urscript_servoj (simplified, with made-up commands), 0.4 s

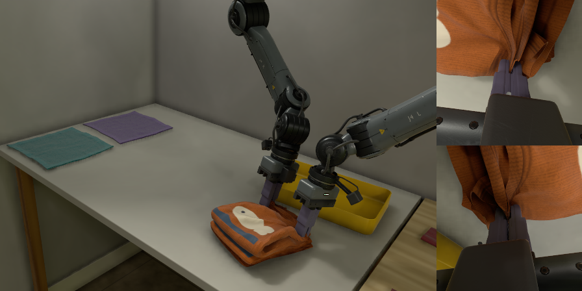R joints -5 21 -88 74 31 -49 -24, 101 -80 49, 27 -1 -96, 96 -3 27, 6. L joints -5 18 -86 73 30 -48 -29, 106 58 48, 27 -1 -96, -96 3 -27, 3. Torso joints 771. Base. Camera 757 597 612, -53 -74 -40, -83 56 6
right: servoj([-0.0868, 0.3661, -1.5292, 1.2966, 0.5330, -0.8521, -0.4266])
right: rq_move(238)
left: servoj([-0.0922, 0.3207, -1.5047, 1.2673, 0.5232, -0.8404, -0.5074])
left: rq_move(247)
set_torso([0.771])
set_base([0.000, 0.000, 0.0000])

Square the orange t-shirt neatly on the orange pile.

right: servoj([-0.0820, 0.3638, -1.5803, 1.3006, 0.6287, -0.8513, -0.4563])
right: rq_move(255)
left: servoj([-0.0893, 0.3232, -1.5565, 1.2744, 0.6148, -0.8337, -0.5323])
left: rq_move(255)
set_base([0.000, 0.000, -0.0001])
